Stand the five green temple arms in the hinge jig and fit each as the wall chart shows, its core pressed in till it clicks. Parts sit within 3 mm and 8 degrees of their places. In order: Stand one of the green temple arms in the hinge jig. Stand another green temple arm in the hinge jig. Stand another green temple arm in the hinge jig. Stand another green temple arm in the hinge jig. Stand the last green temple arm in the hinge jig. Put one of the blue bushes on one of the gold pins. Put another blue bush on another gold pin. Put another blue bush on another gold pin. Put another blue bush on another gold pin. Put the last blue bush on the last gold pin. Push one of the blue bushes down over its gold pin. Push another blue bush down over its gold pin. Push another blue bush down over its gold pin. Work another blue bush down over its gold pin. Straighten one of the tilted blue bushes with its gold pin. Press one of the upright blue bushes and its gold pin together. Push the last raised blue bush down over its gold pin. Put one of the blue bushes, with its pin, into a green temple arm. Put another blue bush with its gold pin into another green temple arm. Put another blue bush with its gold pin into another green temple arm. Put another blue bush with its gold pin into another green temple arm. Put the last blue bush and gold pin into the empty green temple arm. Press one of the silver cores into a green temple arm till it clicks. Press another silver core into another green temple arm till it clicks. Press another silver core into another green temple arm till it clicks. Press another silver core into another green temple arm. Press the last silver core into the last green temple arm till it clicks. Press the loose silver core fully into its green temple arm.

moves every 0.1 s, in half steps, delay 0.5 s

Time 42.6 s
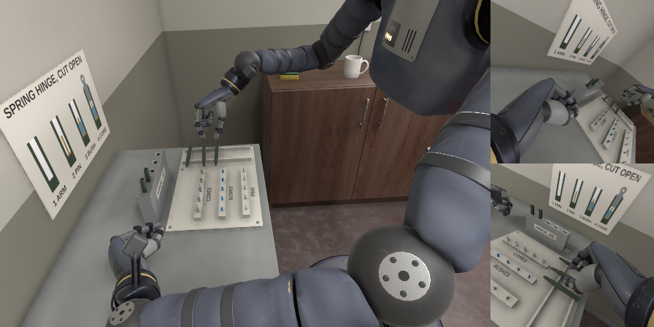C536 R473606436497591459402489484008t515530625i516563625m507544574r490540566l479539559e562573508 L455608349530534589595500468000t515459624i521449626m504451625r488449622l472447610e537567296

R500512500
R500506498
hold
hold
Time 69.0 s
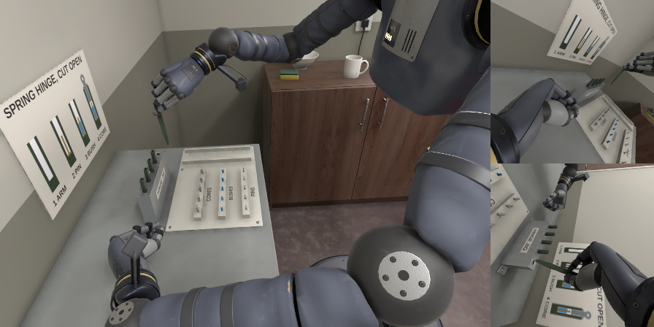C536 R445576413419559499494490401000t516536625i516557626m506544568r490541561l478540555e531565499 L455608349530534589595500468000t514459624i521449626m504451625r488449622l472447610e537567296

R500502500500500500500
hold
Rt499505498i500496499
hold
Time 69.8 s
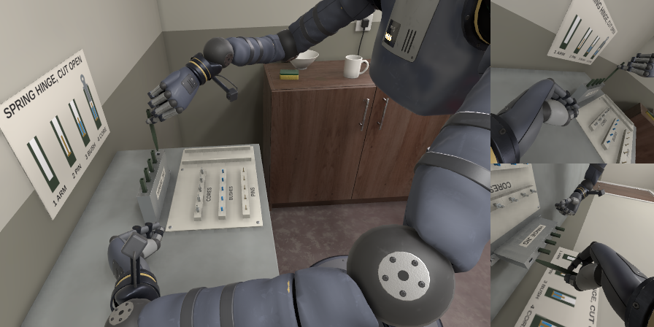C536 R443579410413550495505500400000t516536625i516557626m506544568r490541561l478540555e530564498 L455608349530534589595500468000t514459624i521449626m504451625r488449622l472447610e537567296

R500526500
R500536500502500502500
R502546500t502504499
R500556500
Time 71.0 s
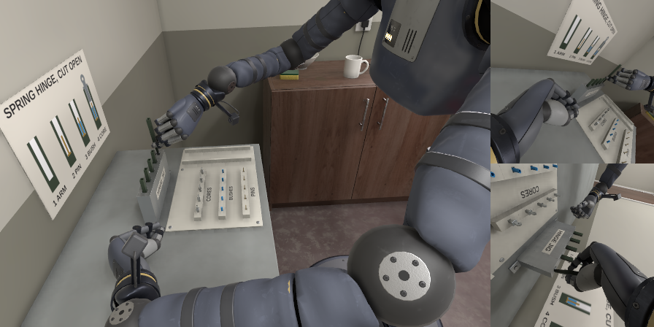C536 R443597409412547496505502400000t514537624i516557626m506544568r490541561l478540555e535571495 L455608349530534589595500468000t514459624i521449626m504451625r488449622l472447610e537567296

hold
Rt503502500i501496499
Rt501501500i500499500
R502502502t500499500i500501500
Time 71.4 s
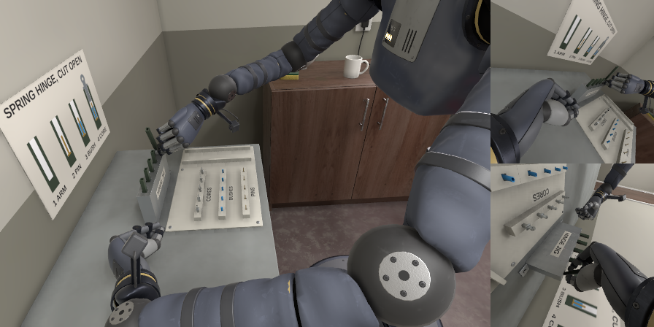C536 R443601409412547496505502400000t513537624i516557626m506544568r490541561l478540555e535571495 L455608349530534589595500468000t514459624i521449626m504451625r488449622l472447610e537567296

Rt500498500i500502500
R504496500t500497500i499503500
R508492500t500496500i499504500
R516490499
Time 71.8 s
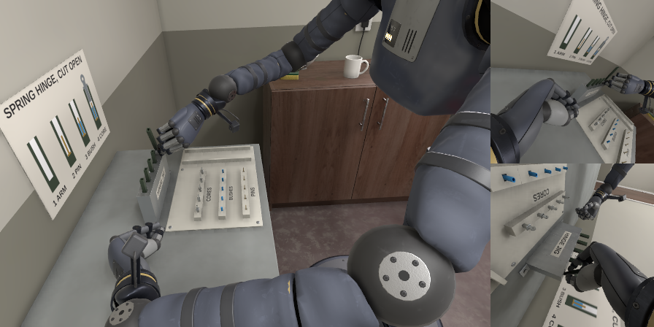C536 R443601409412547496505502400000t514537624i516557626m506544568r490541561l478540555e535571495 L455608349530534589595500468000t514459624i521449626m504451625r488449622l472447610e537567296

R524488497498504498500t500499500
R534488492494510494500t500502500i500499500
R537490482487520489500i500499500
R539494472483528483500 Li500502499
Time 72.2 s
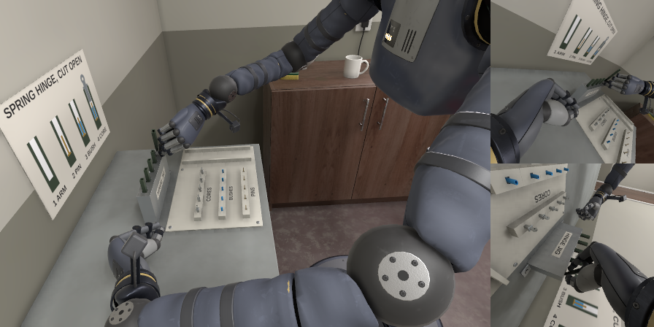C536 R444601410412548496505502400003t513534624i515560626m506544568r490541561l478540555e536572495 L455608349530534589595500468000t514459624i521449626m504451625r488449622l472447610e537567296

R536500466479534479500
R534504464475540477500e559570401
R532506462473542477500
R532508462475542477500
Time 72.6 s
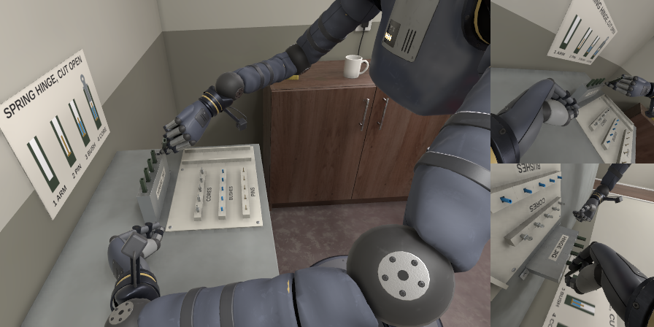C536 R451598408414552501497497400004t513533624i515561626m506544568r490541561l478540555e542578492 L455608349530534589595500468000t514459624i521449626m504451625r488449622l472447610e537567296

R532506462475542475500e533528414
R532506464475542475500e509512441
R530506464475542477500e496504456
R530506464475542477500e488500463 Li500503499
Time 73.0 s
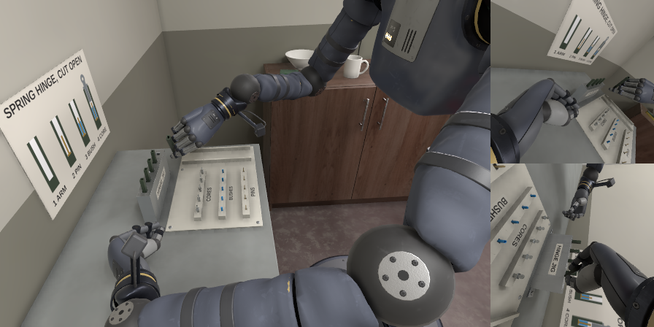C536 R458599402425565511472484405004t513534624i515561626m506544568r490541561l478540555e554592472 L455608349530534589595500468000t514459624i521449625m504451625r488449622l472447610e537567296

R532506464473542475500e482496467
R532508464473540475500e478494469
R530508464475540475500t501500500m500500502r500500502l500500502e474494471
R530508466475542475500m500499504l501499503e472492471
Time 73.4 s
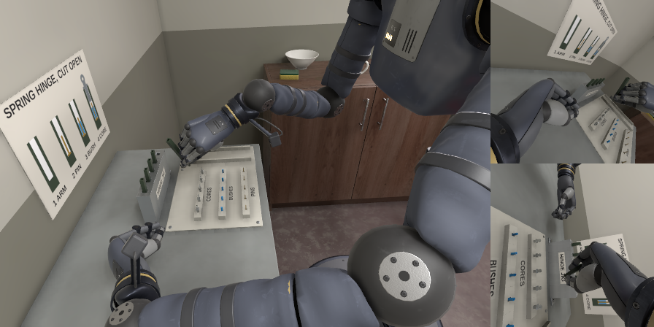C536 R466602394443580518440475424004t513534624i515561626m506544568r490541561l478540555e558596457 L455608349530534589595500468000t514459624i521449625m504451625r488449622l472447610e537567296

R530508468475542475500t501499500r500500502e476492471
R530510468475538477500t501499500m500499503r500500502l500500502e482492471 Li499503499
R525514475479532481500m500500502r500500502l500500502e489496477
R519516481483524485500m500501502e503500478
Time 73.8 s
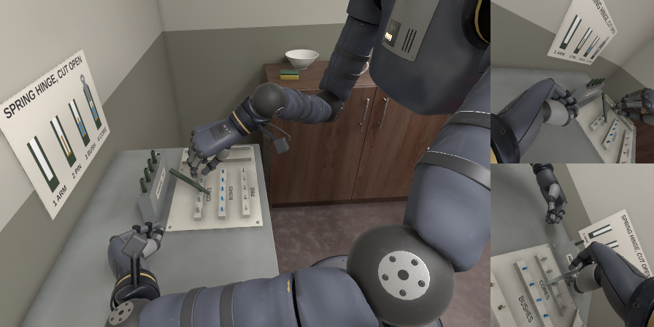C536 R474604386464592515416475452003t513534624i515561626m506544568r490541561l478540555e553595451 L455608349530534589595500468000t514459624i522449625m504451625r488449622l472447610e537567296

R511522489489516491500r500499501e511502485
R506522494496508494500r500499501
R502518498
R500512500
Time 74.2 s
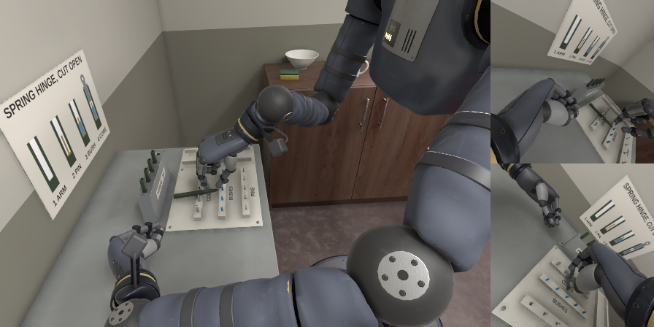C536 R481606378484599505402485484004t514533624i515561626m507543572r490541564l479539559e549593445 L455608349530534589595500468000t514459624i521449625m504451625r488449622l472447610e537567296

hold
hold
hold
hold
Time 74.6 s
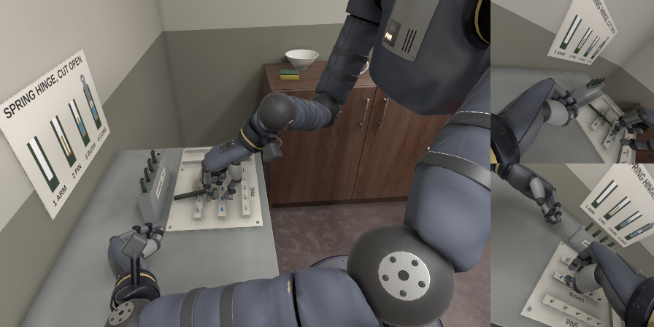C536 R483611376491600499401491495004t515533624i515561626m507544574r490540566l479539560e551594443 L455608349530534589595500468000t514459624i521449625m504451625r488449622l472447610e537567296

hold
R500494502500492500500t500497500i500502499
R500488502500484502500
R494484504502472502500
R490484509504458500500
R485488515504450500500e452480567
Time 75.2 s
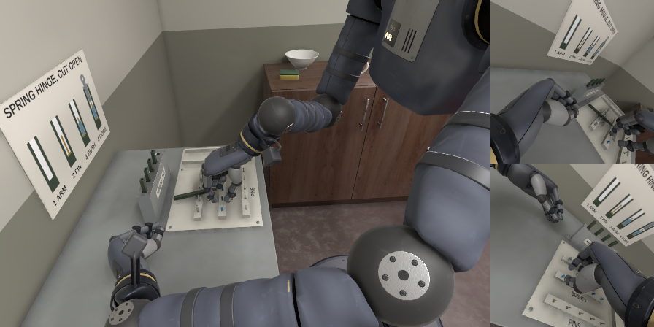C536 R483612376491600500401491495004t515533624i515561626m507544574r490540566l479539560e551594443 L455608349530534589595500468000t514459624i521449625m504451625r488449622l472447610e537567296

R483496519504446500500e440470581
R483500521506446500500e456472569
R483500519504446502500e469476556
R481498517504444502500e467470552
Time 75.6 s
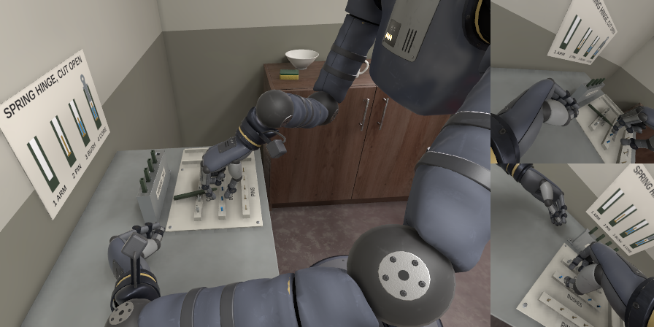C536 R482609377491600500404491474008t514531624i515563625m507544574r490540566l479539560e548593449 L455608349530534589595500468000t514459624i521449625m504451625r488449622l472447610e537567296

R481500519504444500500
R481500521504446500500
R481502521506446500500
R481500519506444500500
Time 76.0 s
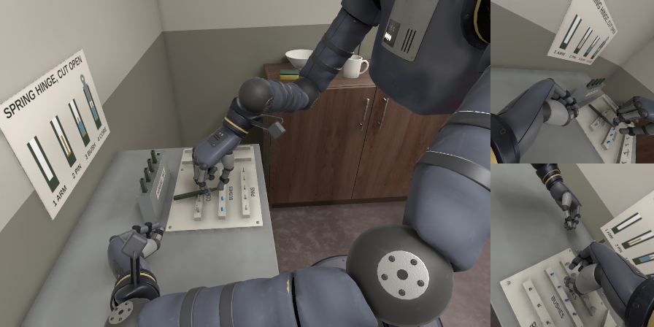C536 R478608381490600500423492437008t515531624i515563625m507544574r490540566l479539560e538587464 L455608349530534589595500468000t514459624i521449625m504451625r488449622l472447610e537567296

R481500517504444500500
R481500517504448502500
R481502517504452502500
R479508513502464500500
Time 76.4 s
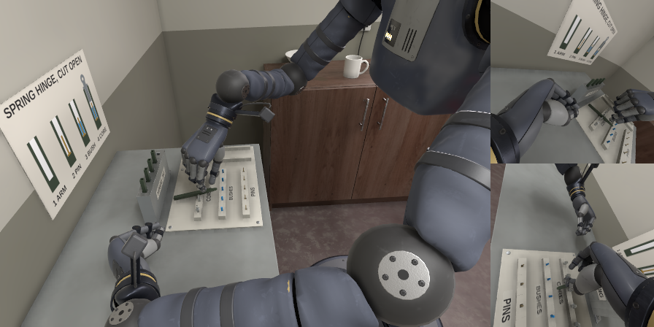C536 R474608385490599500455495411008t515531624i515563625m507544574r490540566l479539560e529579473 L455608349530534589595500468000t514459624i521449625m504451625r488449622l472447610e537567296

R476514507502476500500
R474518501502488500500
R474518499
R480514499
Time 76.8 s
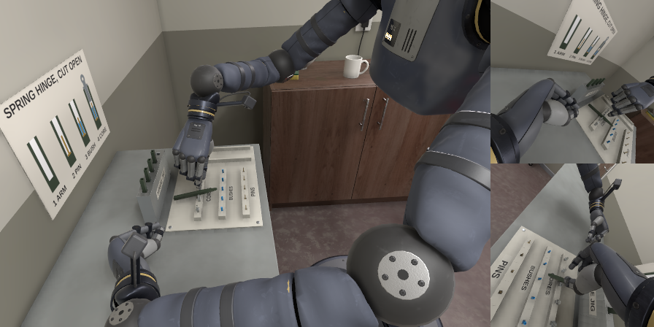C536 R470609389489599499494499400008t515531624i515563625m507544574r490540566l479539560e521571476 L455608349530534589595500468000t514459624i521449625m504451625r488449622l472447610e537567296

R488508499 Li500502499
hold
hold
R500500500
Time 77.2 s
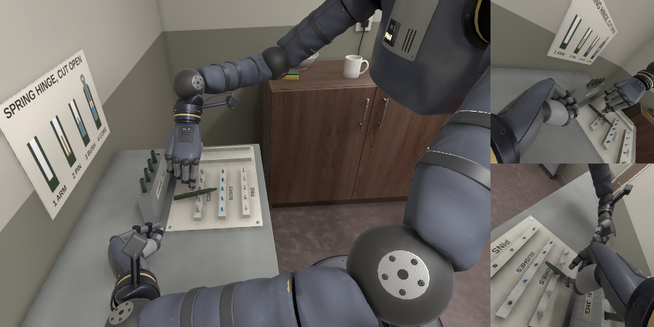C536 R464612390489599499505500400008t515531624i515563625m507544574r490540566l479539560e518569472 L455608349530534589595500468000t514459624i521449625m504451625r488449622l472447610e537567296

hold
hold
hold
R500504500
R500510500
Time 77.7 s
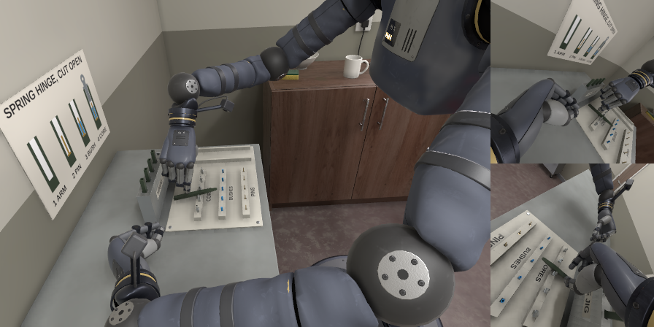C536 R462613390489599499505500400008t515531624i515563625m507544574r490540566l479539560e518569471 L455608349530534589595500468000t514459624i521448625m504451625r488449622l472447610e537567296

R500518500500498500500 Li500503499
R500522500
R500522500
R500518500
R500512500 Li499503499
R500508500
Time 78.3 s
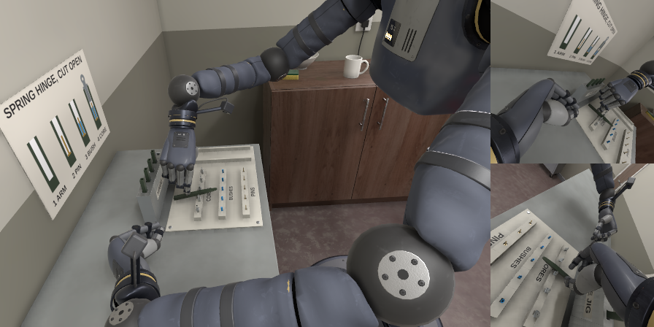C536 R462616390489599499505500400008t515531624i515563625m507544574r490540566l479539560e518570470 L455608349530534589595500468000t514459624i521449625m504451625r488449622l472447610e537567296

hold
hold
Rt500503501i500498501
Rt500504501i500497501
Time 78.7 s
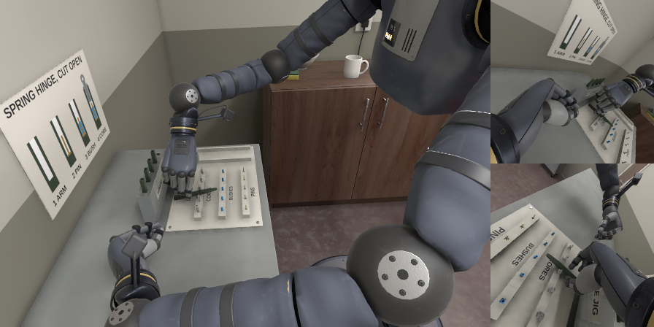C536 R462620390489599499506500400008t515531624i515563625m507544574r490540566l479539560e519571469 L455608349530534589595500468000t514459624i521449625m504451625r488449622l472447610e537567296

Rt500505500i500495500
Rt501506500i501493500
Rt501506500i501494500
Rt500502499i500497499
Rt501504498i501495498m500500498r500500499l500500498
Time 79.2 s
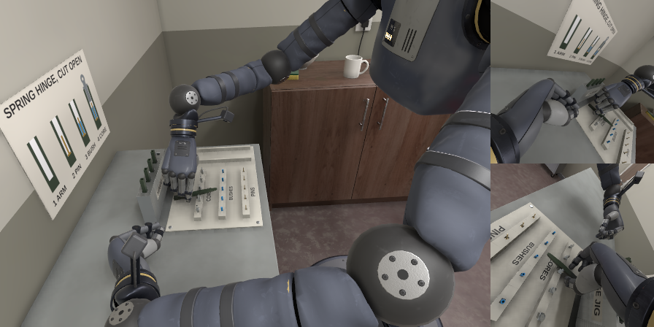C536 R462620390489599499506500400006t515532625i515562626m507544574r490540566l479539560e519571469 L455608349530534589595500468000t514459624i521449625m504451625r488449622l472447610e537567296

Rm500500497r500500497
Rt500507498i501493498m500500497l500500497
Rm500500497r500500497
hold
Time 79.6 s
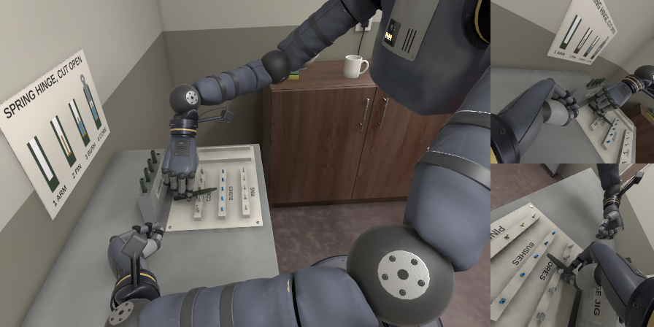C536 R462620390489599499506500400000t515536625i516558627m507544574r490540566l479539560e519571469 L455608349530534589595500468000t514459624i521449625m504451625r488449622l472447610e537567296

R500498500t501507499m500500498r499501498l500501498
R502494500
R502486500
R504474502500502500500
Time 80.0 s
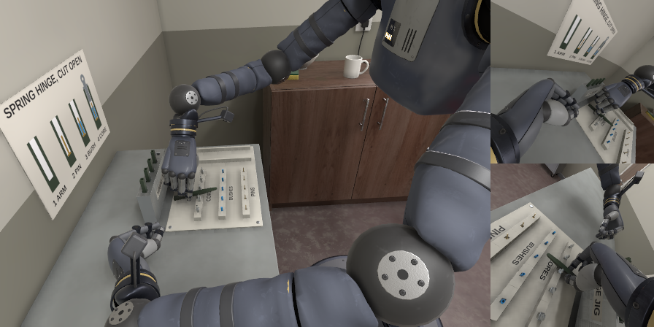C536 R462620390489599499506500400000t515536624i516557626m507544571r491540563l478539557e519571469 L455608349530534589595500468000t514459624i521449625m504451625r488449622l472447610e537567296

R508466504
R516460507500508502500
R523460515502514502500
R525470525502524502500
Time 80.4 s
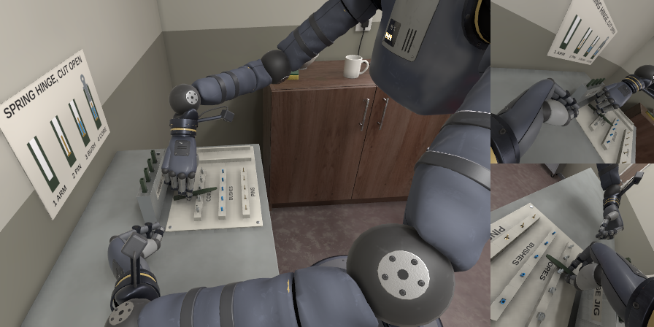C536 R462619390489599499506500400000t515536625i516557626m507544569r490541561l478540555e519571470 L455608349530534589595500468000t514459624i521449625m504451625r488449622l472447610e537567296

R520480533504534502500
R512490539504540504500
R502498544504544506500
R499500546504546506500
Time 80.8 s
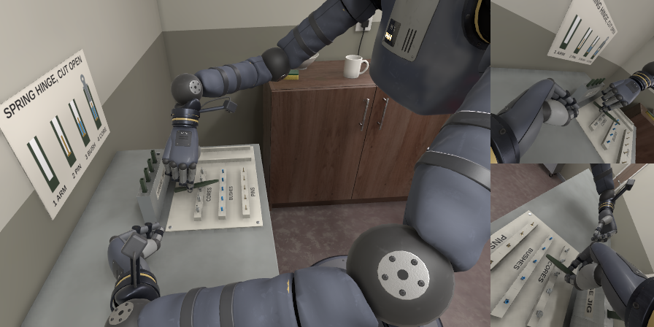C536 R466611392488599500499500400000t515536625i516557626m507544569r490541561l478540555e520570475 L455608349530534589595500468000t514459624i521449625m504451625r488449622l472447610e537567296

R499500546504548504500
R499502546506548504500
R496502544506546506500
R496502544506546506500
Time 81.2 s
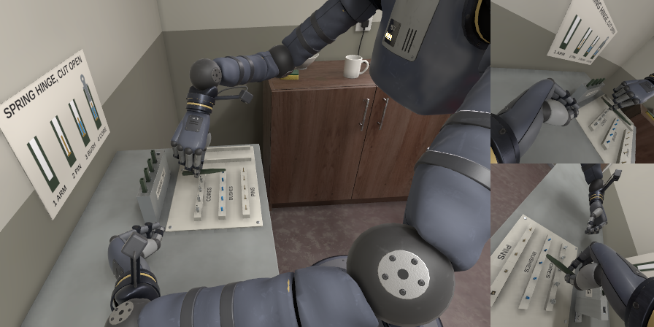C536 R468608399486599506475502403000t515536625i516557626m507544569r490541560l478540555e526571484 L455608349530534589595500468000t514459624i521449625m504451625r488449622l472447610e537567296

R499502546504548506500
R499502546504548506500
R499502546506546506500
R496502544506546506500
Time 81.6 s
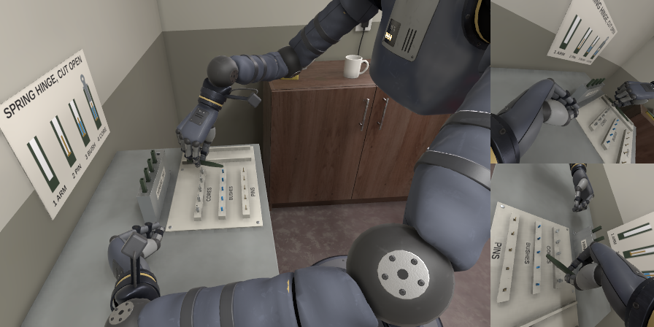C536 R468608410486598515442504419000t515536625i516557626m507544569r490541560l478540555e532574488 L455608349530534589595500468000t514459624i521449625m504451625r488449622l472447610e537567296

R496502544506548504500
R496502544506546504500
R496504542506544506500
R498510534504536506500
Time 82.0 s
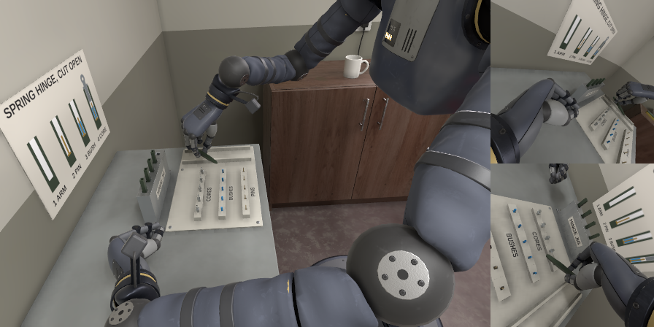C536 R467608420489597522417503445000t515536625i516557626m507544569r490541560l478540555e537577488 L455608349530534589595500468000t514459624i521449625m504451625r488449622l472447610e537567296

R499518526502526502500 Li500502499
R499526514502514500500
R498528504
R500524500502500502500
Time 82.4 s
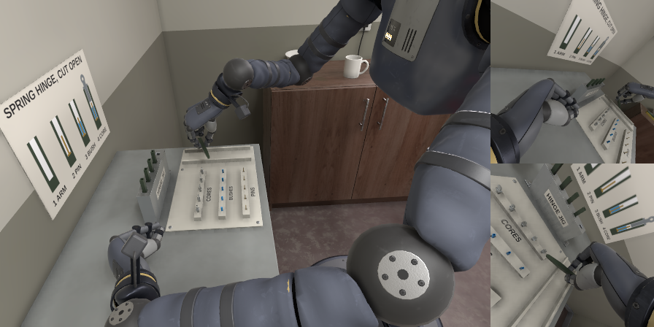C536 R467609430495595529403502478000t515536625i516557626m507544569r490541560l478540555e539580485 L455608349530534589595500468000t514459624i521449625m504451625r488449622l472447610e537567296

R502516500
R502508500500500500500
hold
hold
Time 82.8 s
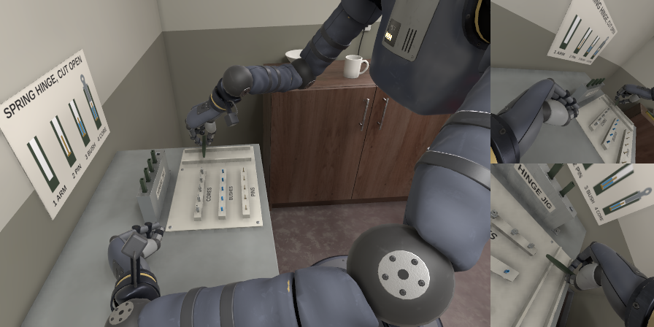C536 R466613435498595531400500495000t515536625i516557626m507544569r490541560l478540555e541582484 L455608349530534589595500468000t514459624i521448625m504451625r488449622l472447610e537567296

Li500503500
hold
R500500500 Li500503499
hold
